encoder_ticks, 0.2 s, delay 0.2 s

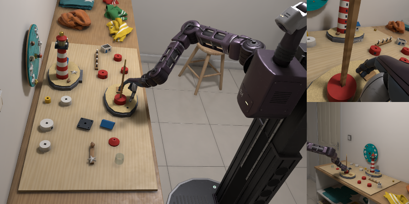R joints 77 56 -114 103 21 -63 150, 540 -278 72, 40 24 -88, 51 -86 0, 71, tips 13 -3 105, 20 81 105, 5 81 106, -8 34 55, -18 33 49. Torso joints 712. Base. Camera 706 875 1032, -20 -74 -64, -98 11 17
2923,2681,755,3223,2285,1329,3752,71,13,-3,105,20,81,105,5,81,106,-8,34,55,-18,33,49,712,0,0,2048

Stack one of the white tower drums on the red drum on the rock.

2901,2824,713,3463,2171,1227,3814,62,13,5,105,20,76,106,5,78,106,-8,34,54,-18,33,49,713,0,0,2048
